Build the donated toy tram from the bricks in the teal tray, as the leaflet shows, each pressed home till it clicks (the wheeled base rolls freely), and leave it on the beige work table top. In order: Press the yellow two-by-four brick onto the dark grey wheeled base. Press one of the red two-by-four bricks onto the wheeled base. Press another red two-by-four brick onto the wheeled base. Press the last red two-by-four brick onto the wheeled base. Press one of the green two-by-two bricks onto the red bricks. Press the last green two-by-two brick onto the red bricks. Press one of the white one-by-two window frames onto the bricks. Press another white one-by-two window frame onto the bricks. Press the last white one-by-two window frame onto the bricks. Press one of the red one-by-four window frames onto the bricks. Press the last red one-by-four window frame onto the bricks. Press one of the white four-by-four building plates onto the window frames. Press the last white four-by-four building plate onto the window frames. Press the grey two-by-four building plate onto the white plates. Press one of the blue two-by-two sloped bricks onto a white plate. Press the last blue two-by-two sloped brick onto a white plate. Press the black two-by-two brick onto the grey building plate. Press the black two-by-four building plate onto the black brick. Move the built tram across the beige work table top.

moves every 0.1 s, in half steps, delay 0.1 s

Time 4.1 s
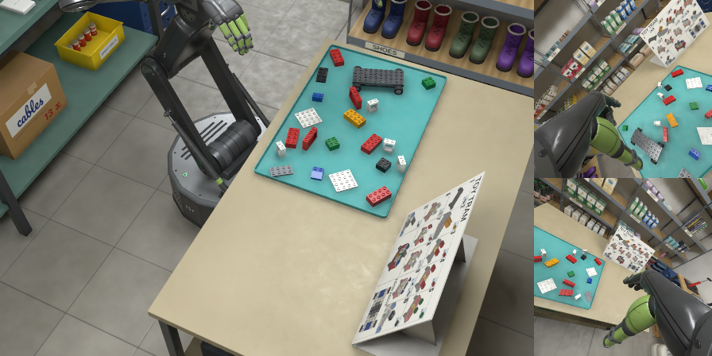C552 R469767570499600500578501438096t515488623i521606624m504606625r487607622l472604602e376744584 L554782626500600500423500563072t515512623i515394624m506456574r490460567l479461560e564756709

B514459497
L497498499 B516454497
B517450497
B518446497
B519443496
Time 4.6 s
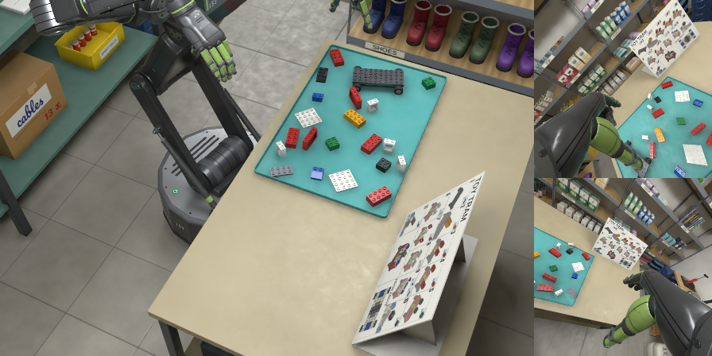C552 R459768546499600500578501437096t515488623i521606624m504606625r487607622l472604602e367744563 L545782602500600500423500564072t515512623i515394624m506456574r490460567l479461560e556756685

B520441496
B520439496
B521439496
B521439496
B520440497
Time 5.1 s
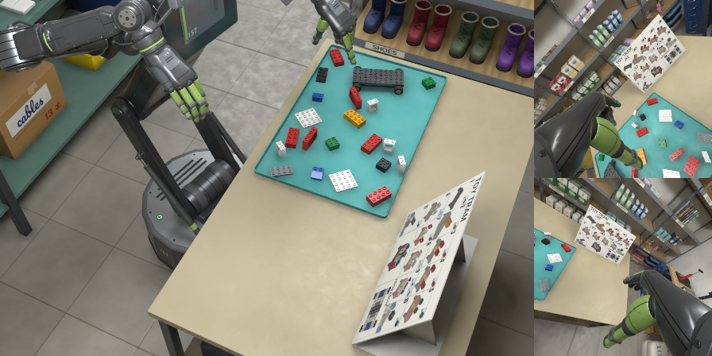C552 R445768514500600501577501436096t515488623i521606624m504606625r487607622l472604602e353744532 L531782569500600500424500565072t515512623i515394624m506456574r490460567l479461560e544756652

B519443497
B518446497
B517450497
B516455497
B514460497
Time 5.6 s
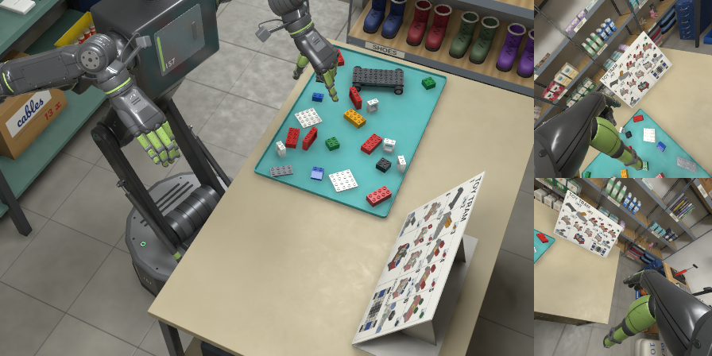C552 R431768484500600501576501435096t515488623i521606624m504606625r487607622l472604602e340744504 L519782538500600500425500566072t515512623i515394624m506456574r490460567l479461560e533756622

B511465498
B509472498
B508478498
B505485499
B502492500
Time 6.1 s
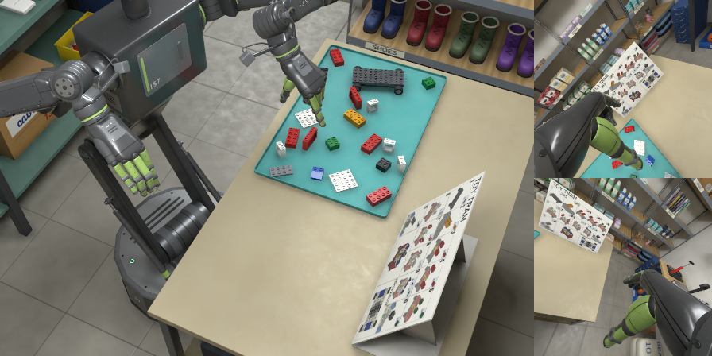C552 R423768467500600501575501434096t515488623i521606624m504606625r487607622l472604602e332744488 L511782520500600500426500567072t515512623i515394624m506456574r490460567l479461560e526756604

hold
hold
hold
hold
hold
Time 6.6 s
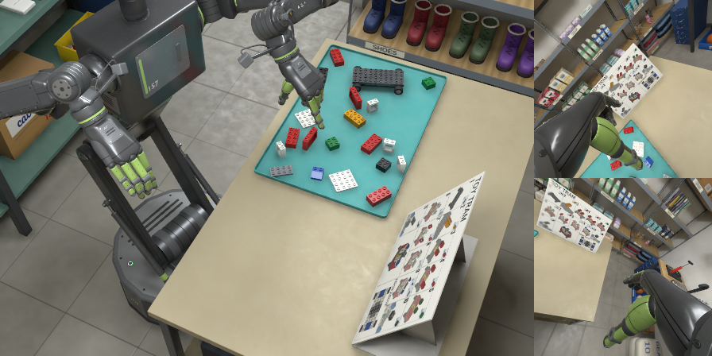C552 R423767466499600500575501434096t515488623i521606624m504606625r487607622l472604602e332744486 L511782519500600500425500567072t515512623i515394624m506456574r490460567l479461560e525756602

hold
hold
hold
L501500508t500499500i500501500
L508510520t500488501i500511501
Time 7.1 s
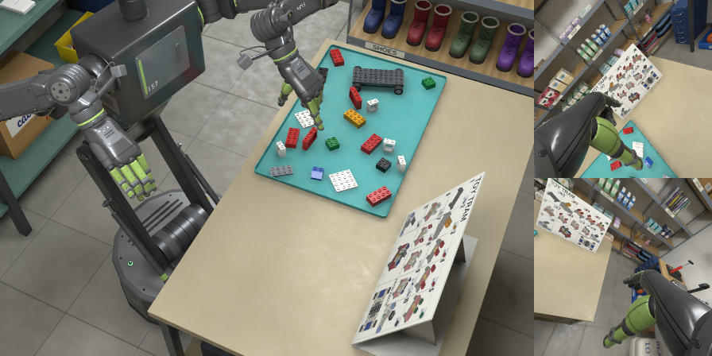C552 R422768465500600501575501434096t515488623i521606624m504606625r487607622l472604602e331744486 L510782518500600500426500567072t515512623i515394624m506456574r490460567l479461560e525756602

L517526536500502500500t500488501i500512501
L529546555t500487499i500515495
L537562569500504500500t500489493i500514487
L540570576t500487486i499509490
L538570577500504500500t500491486i500504492
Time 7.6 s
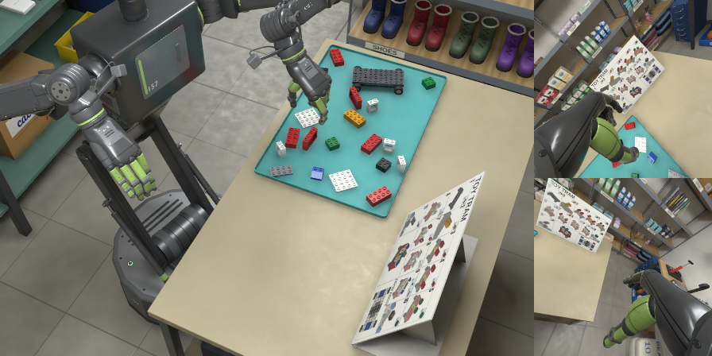C552 R423768465500600501575501434096t515488623i521606624m504606625r487607622l472604602e331744486 L516792528500600500427500568045t515495622i516415620m506456574r490460567l479461560e529764614

L538570577i500502495
R498498501 L538570575500502500500t500498500i501505497r500500499l500500499e492540596
L538572575501504502500t500500499i500501498l501500500e484536597
L538570575e477530596
L539570575500502500500
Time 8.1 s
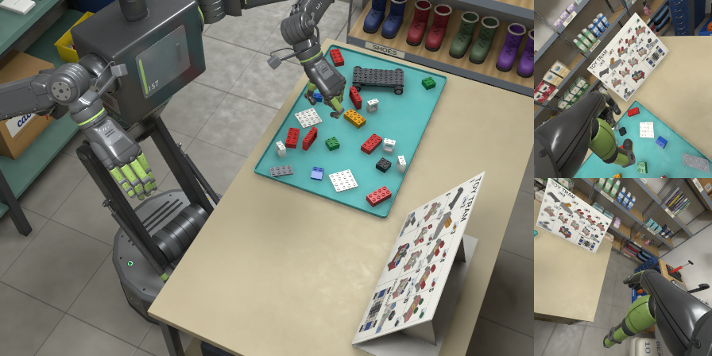C552 R423768466500600501575501434096t515488623i521606624m504606625r487607622l472604602e331744486 L527811548500600500429500570032t515486610i516422610m506456574r490460566l479461559e528776640

L538570575500504500500
L538570575
L539568573500502500500
L539570573500504500500
L538570575
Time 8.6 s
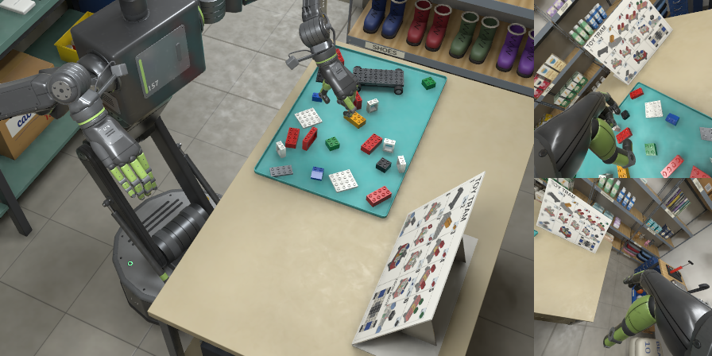C552 R423767466500600500575501434096t515488623i521606624m504606625r487607622l472604602e332744486 L537830568500600500431500572033t515486608i515420610m506456574r490460566l479461560e519781663

L538570575499502498500
L538570575499502498500
L538570575500504500500
L539570573
L538568571500502500500
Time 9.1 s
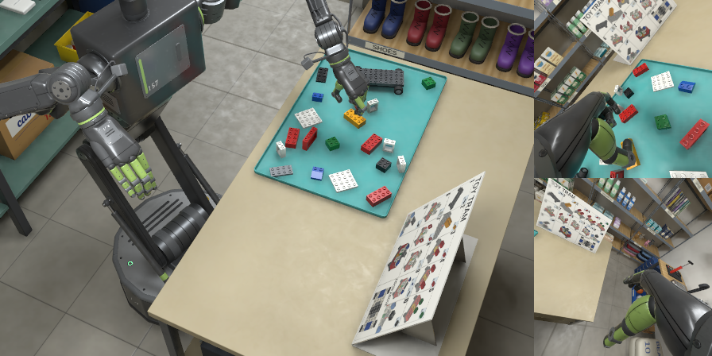C552 R423767466500600500575501434096t515488623i521606624m504606625r487607622l472604602e332744486 L548850587500600500433500575033t515486608i515420610m506456574r490460566l479461560e509781676

L535566570500504500500
L526556552
L515544531
L505524511
L501506502
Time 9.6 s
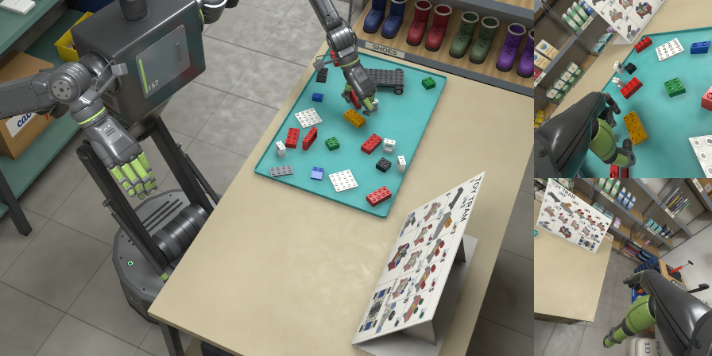C552 R423767466500600500575501434096t515488623i521606624m504606625r487607622l472604602e332744486 L556866602500600500435500576033t515486608i515420610m506456574r490460566l479461560e507781678

hold
hold
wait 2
L497496499
L497494499
hold
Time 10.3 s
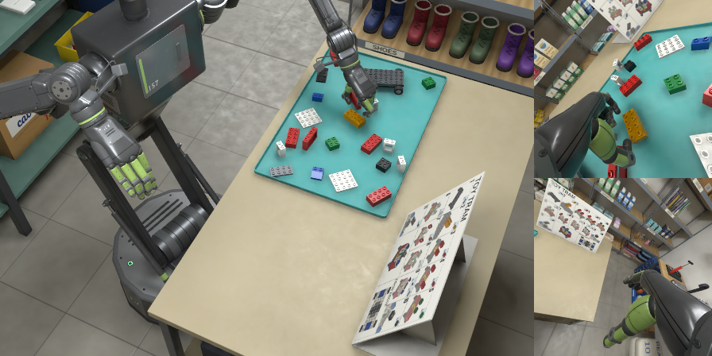C552 R423767466500600500575501434096t515488623i521606624m504606625r487607622l472604602e332744486 L556867602500600500435500576033t515486608i515420610m506456574r490460566l479461560e507782678

hold
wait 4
L494502492
L491504484
L492512486
L496518495
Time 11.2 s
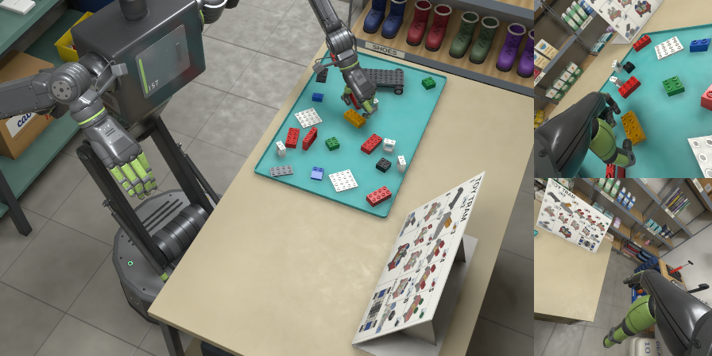C552 R423767466500600500575501434096t515488623i521606624m504606625r487607622l472604602e332744486 L556867601500600500435500576033t515486608i515420610m506456574r490460566l479461560e508782677

L498522501
L498518501t501495498i501504498
L499512503t500496499i500503499
Lt501496498i501503498
Lt500497500i500502500
